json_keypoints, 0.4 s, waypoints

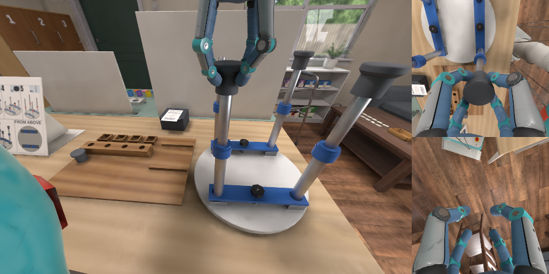R 302 -400 1181, 1 0 -100, 87 -49 1, 46, tips 0 -30 123, 29 0 123, 0 29 123, -29 0 123. L 327 157 1126, 1 0 -100, -21 -98 0, 34, tips 0 23 123, 24 0 123, 0 -25 123, -22 0 123. Base. Head 38 36. Camera 145 54 1168, 64 50 -59, 62 -79 0
{"right": {"points": [300.6, -399.5, 1300.9, 272.9, -383.3, 1180.6, 330.4, -415.7, 1181.1], "thumb": [0.0, -29.9, 123.4], "index": [29.5, 0.0, 123.2], "middle": [0.0, 29.5, 123.1], "ring": [-29.4, 0.0, 123.4]}, "left": {"points": [325.7, 156.7, 1246.3, 321.7, 130.8, 1126.2, 332.9, 183.2, 1126.4], "thumb": [0.0, 22.5, 123.1], "index": [24.3, 0.0, 123.0], "middle": [0.0, -24.5, 122.8], "ring": [-21.7, 0.0, 123.0]}, "base": [0.0, 0.0, 0.000], "head": [0.663, 0.629]}

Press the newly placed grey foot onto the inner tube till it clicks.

{"right": {"points": [300.6, -399.4, 1300.9, 272.5, -383.1, 1180.6, 330.7, -415.9, 1181.1], "thumb": [0.0, -30.2, 123.5], "index": [30.0, 0.0, 123.3], "middle": [0.0, 30.2, 123.5], "ring": [-29.9, 0.0, 123.4]}, "left": {"points": [326.3, 156.2, 1212.1, 320.5, 119.3, 1091.9, 335.1, 193.6, 1092.3], "thumb": [0.0, 34.8, 123.2], "index": [35.1, 0.0, 123.0], "middle": [0.0, -33.5, 122.8], "ring": [-34.6, 0.0, 123.0]}}
